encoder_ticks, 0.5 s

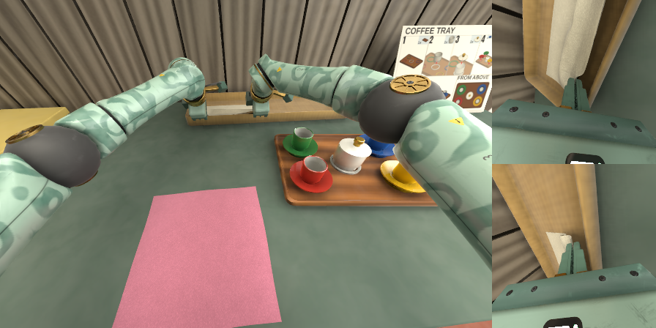R joints 121 6 -109 44 -114 64 -62, 847 -104 30, 60 0 -80, -80 0 -60, 2. L joints 109 6 -78 45 77 -77 -26, 847 92 33, 62 -2 -79, -79 -1 -62, 2. Torso joints 94. Base. Head -6 46. Camera 273 -8 341, 69 -7 -72, -10 -100 0
3426,2120,806,2553,749,2772,1343,2,3294,2122,1161,2561,2926,1172,1753,2,94,0,0,2048,1983,2570

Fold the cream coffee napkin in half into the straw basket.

3426,2073,820,2440,816,2860,1196,3,3314,2076,1192,2461,2999,1104,1695,3,94,0,0,2048,1984,2570
